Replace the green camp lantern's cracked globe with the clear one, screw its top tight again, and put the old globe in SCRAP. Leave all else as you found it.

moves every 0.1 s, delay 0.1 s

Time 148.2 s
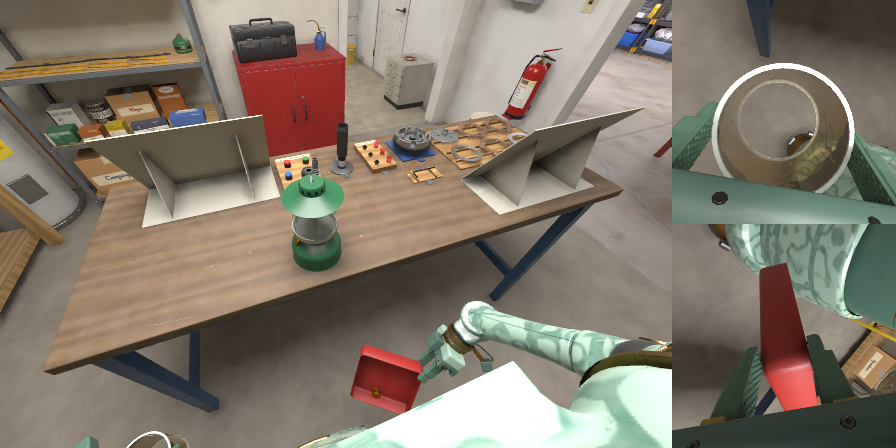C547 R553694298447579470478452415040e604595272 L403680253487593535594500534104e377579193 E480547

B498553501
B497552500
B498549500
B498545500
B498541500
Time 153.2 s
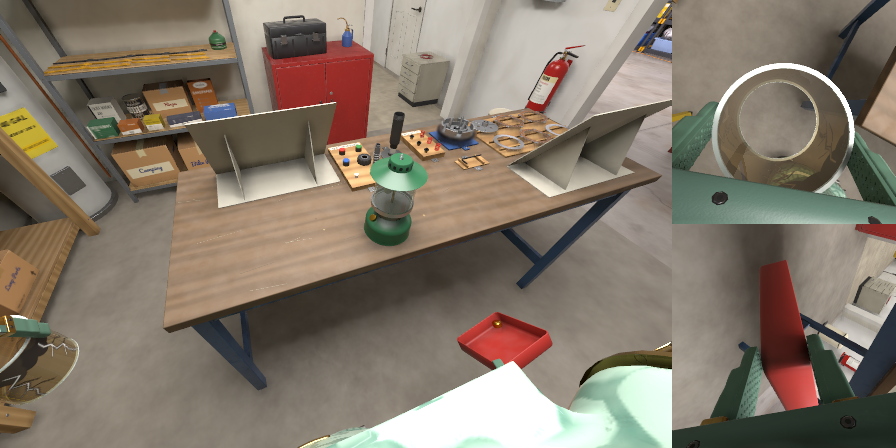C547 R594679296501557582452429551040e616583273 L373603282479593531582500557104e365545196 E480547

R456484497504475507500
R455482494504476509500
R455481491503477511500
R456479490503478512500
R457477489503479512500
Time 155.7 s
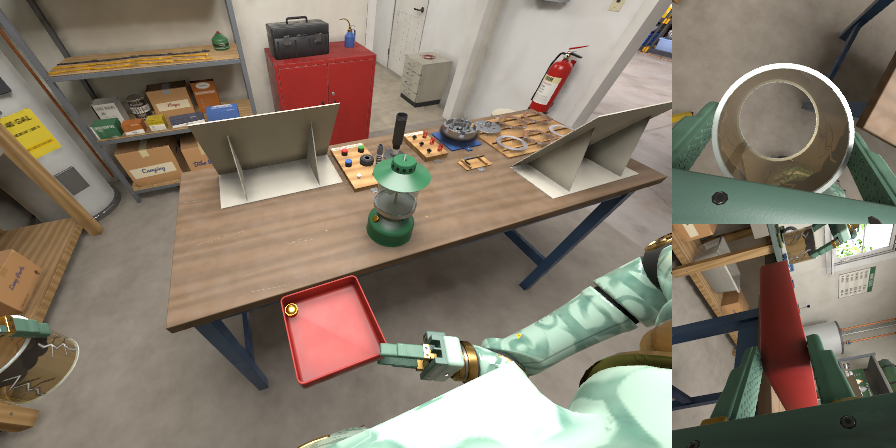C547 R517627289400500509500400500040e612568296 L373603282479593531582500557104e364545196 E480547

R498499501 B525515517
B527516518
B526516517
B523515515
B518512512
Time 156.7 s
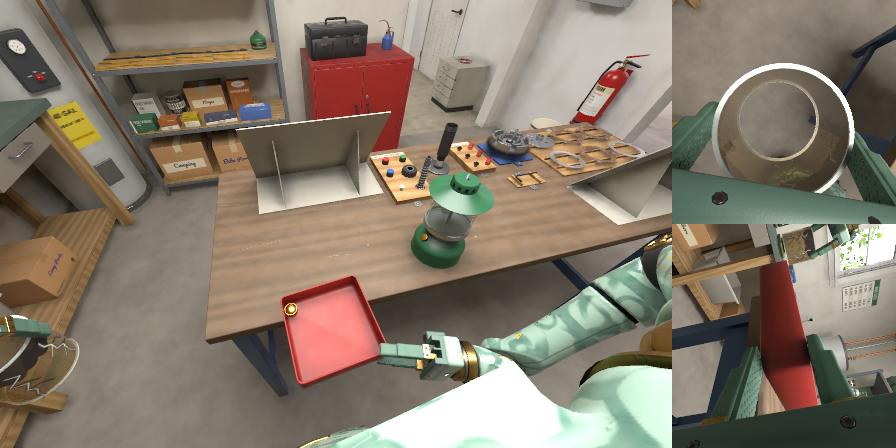C547 R517627289400500509500400500040e612568296 L373603282479593531582500557104e365545196 E480547

hold
hold
hold
R501505500501500508500
R501511500502500514500
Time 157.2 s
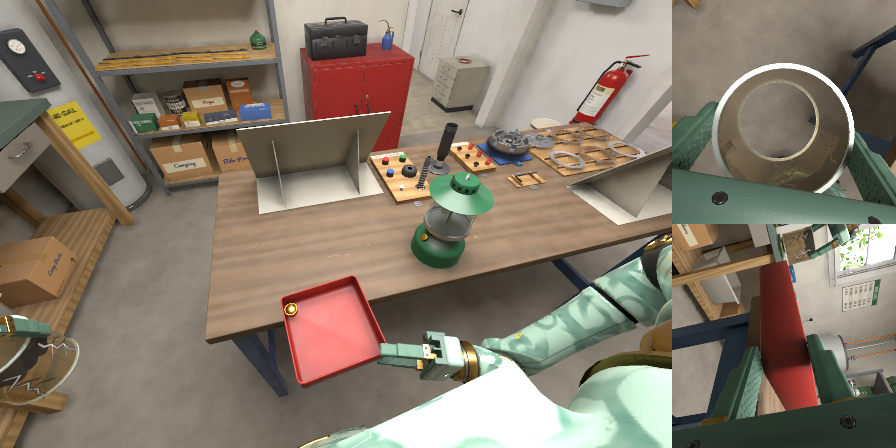C547 R518628289401492509508400499040e611570296 L373604282479593531582500557104e365545196 E480547

R501514499502500517500
R500513499501500518500
R499512499501500516500
R499510499501500512500
R499506499501500507500
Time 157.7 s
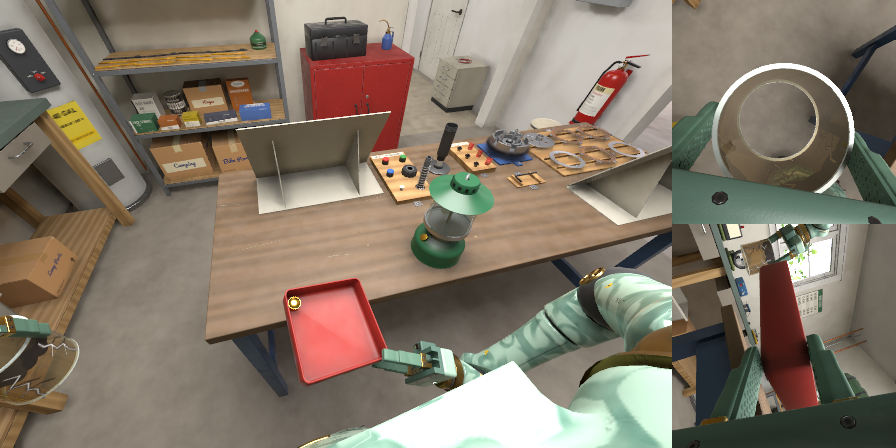C547 R518635289406467508533406497040e599588293 L373604282479593531582500557104e365545196 E480547

R499501499
R500495500500501496500
R501490500499500490500
R502487500499500486500
R502485500499500484500
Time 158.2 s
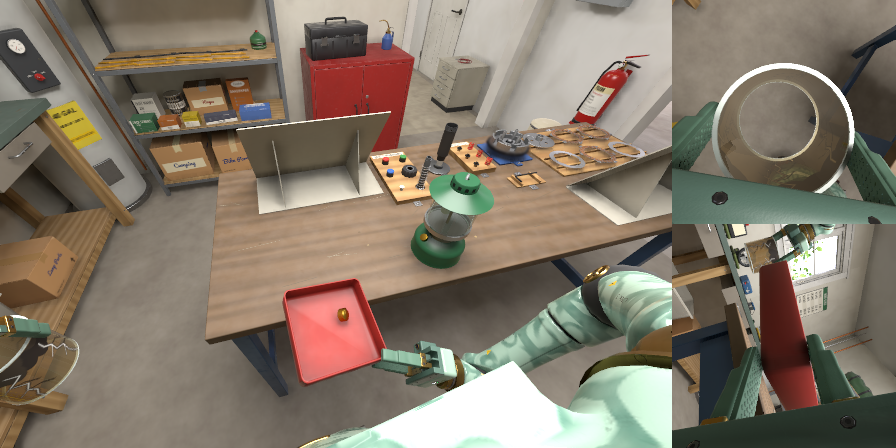C547 R518632289403479510521402498040e605580295 L373604282479593531582500557104e365545196 E480547

R500485500499500484500
R499486499500499486500
R500491499500499492500
hold
hold
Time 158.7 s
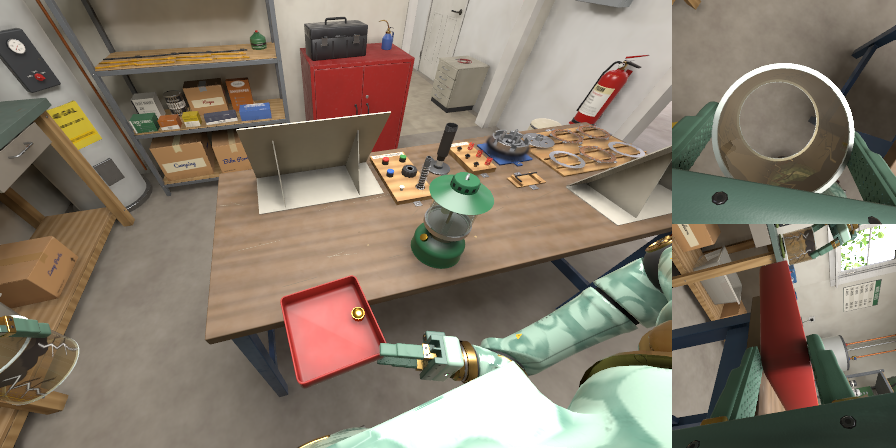C547 R518627289400500509500400500040e613568296 L373604282479593531582500557104e365545196 E480547

hold
R496499505501502501500
R492500513501505501500
R487501523500507501500e492506506
R484502530500509500500e490508507
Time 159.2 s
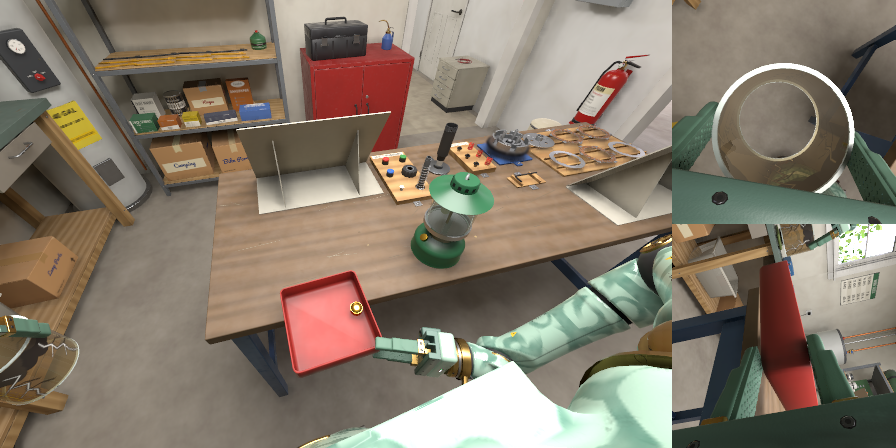C547 R513628297401500517500400500040e611570297 L373604282479593531582500557104e365545196 E480547

R481502533501511500500e489510506
R481503533501511501500
R484508528500510501500
R488512522500508500500
R494514512
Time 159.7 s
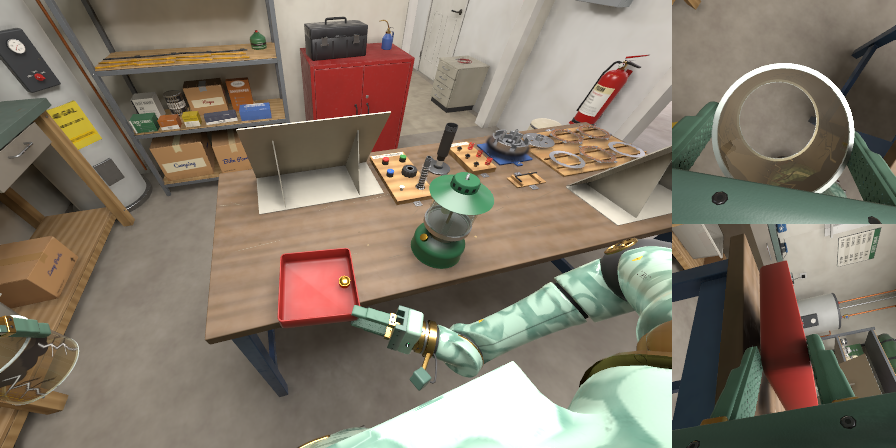C547 R505632311406500534500400500040e604577299 L373604282479593531582500557104e365545196 E480547

R498513504501501501500
R500508501
hold
hold
hold
R500500499
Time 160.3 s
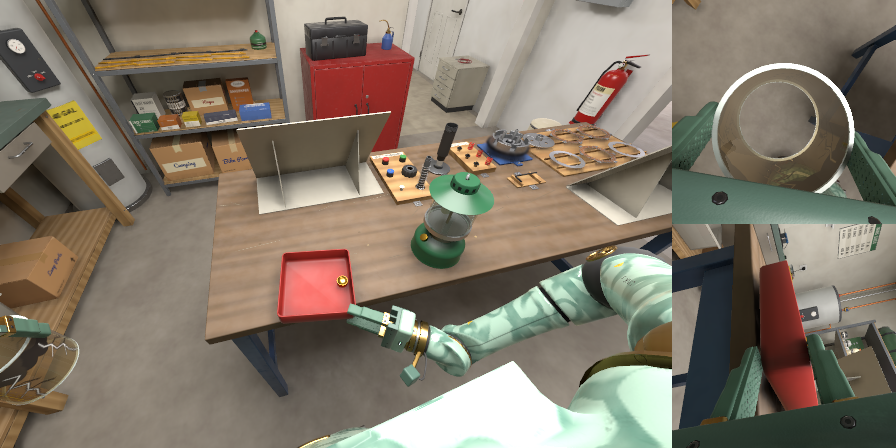C547 R505635312406500534500400500040e602579299 L373604282479593531582500557104e365545196 E480547

R500501499
R500503499
R501503500
R501503500
R500503500
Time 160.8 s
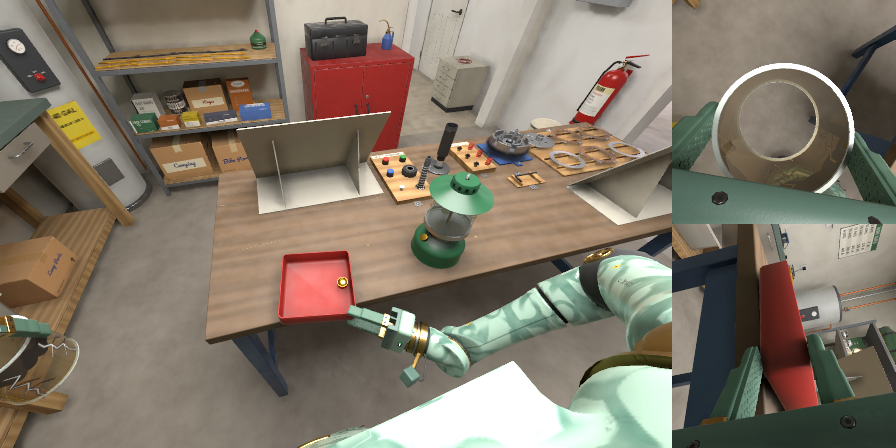C547 R505637312406500534500400500040e601581299 L373604282479593531582500557104e365545196 E480547

R500503499
R500503499501500500500
hold
R500501500500500499500
hold
